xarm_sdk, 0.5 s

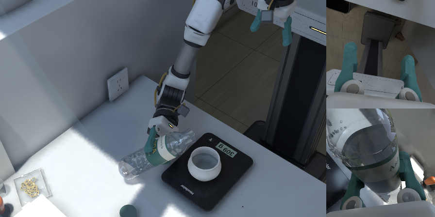R 635 -66 917, 85 50 -16, 42 -46 78, 53. L 339 34 1173, 0 0 -100, 0 -100 0, 72. Camera 1106 390 1770, -51 -47 -72, -66 75 -2
right.set_servo_cartesian([635.3, -66.1, 917.3, 101.8, -36.7, 113.1])
right.set_gripper_position(622)
left.set_servo_cartesian([339.4, 34.0, 1173.2, -180.0, 0.1, 0.0])
left.set_gripper_position(850)

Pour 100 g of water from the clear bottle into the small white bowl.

right.set_servo_cartesian([652.5, -104.8, 951.2, 111.4, -54.2, 94.5])
right.set_gripper_position(565)
left.set_servo_cartesian([339.4, 33.9, 1173.3, -180.0, 0.1, 0.0])
